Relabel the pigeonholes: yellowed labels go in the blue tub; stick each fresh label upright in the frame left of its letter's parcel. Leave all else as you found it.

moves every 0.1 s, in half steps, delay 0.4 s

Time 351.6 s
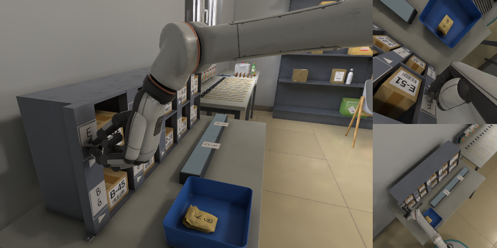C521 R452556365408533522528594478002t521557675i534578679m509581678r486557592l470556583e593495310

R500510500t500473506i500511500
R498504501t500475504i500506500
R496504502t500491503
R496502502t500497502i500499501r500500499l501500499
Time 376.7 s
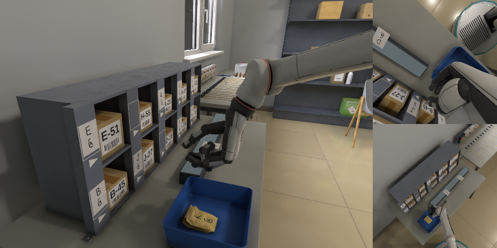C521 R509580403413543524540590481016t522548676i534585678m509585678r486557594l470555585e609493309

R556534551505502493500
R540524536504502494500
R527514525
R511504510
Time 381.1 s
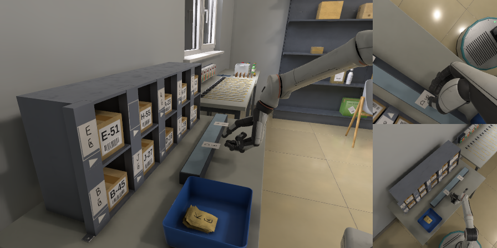C521 R545600464417548528546588485016t522548676i534585678m509585678r486557594l470555585e622495362

R478504506i500495500m500495500
R488498503t499504500i500494500m500495500
Rt499504500i500494500m500495500
Ri500494500m500495500
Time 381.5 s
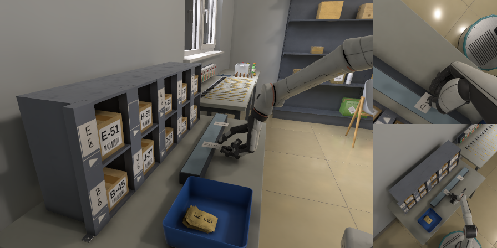C521 R541607465417548527546588485012t522550676i534583678m509582678r486557594l470555585e619497367

Rt500504500m500496500
R499496498t501500500m500499500
R499494498m500500499r500500499l500500499
R500492500t500500499r500501498
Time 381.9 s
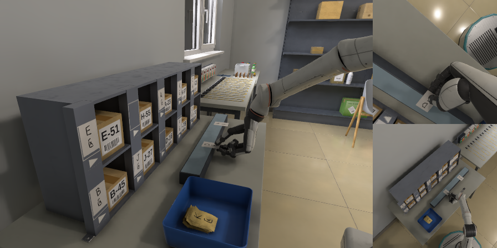C521 R539607466417548527546588485000t521554676i534576678m509576678r486557594l470555585e618498367

R498488501t500502500i500499500m500498500l501500498
R496482500r500500498
R494478501
R494472501i499499499m500499499
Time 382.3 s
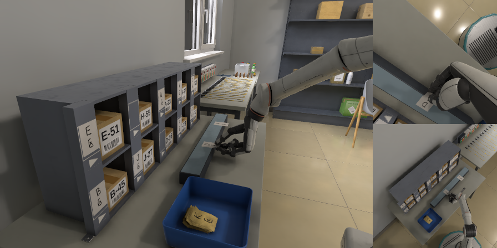C521 R539606466417548527546588485000t522554676i534574678m509575678r486557593l469555584e618498367

R496466500
R493458499
R487452495501500502500
R470456483503500512500
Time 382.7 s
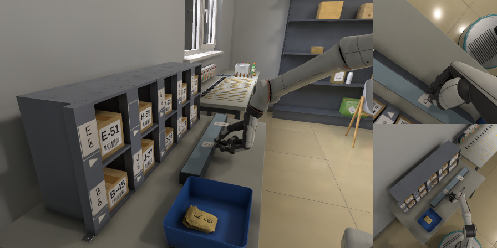C521 R538601466417548527546587485000t522554677i534573678m509574678r486557591l470555583e618497366

R453464472509502522500
R445474464510502531500
R443476465513500536500
R449480467514500533500
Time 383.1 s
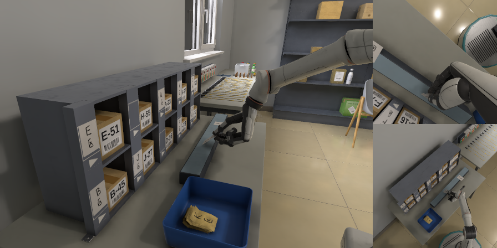C521 R534592465415545528543589486000t522555677i533573678m509574678r486557591l470555583e619496362

R454482469513502532500
R457484470510502531500
R458486473509500527500
R461488474510500526500
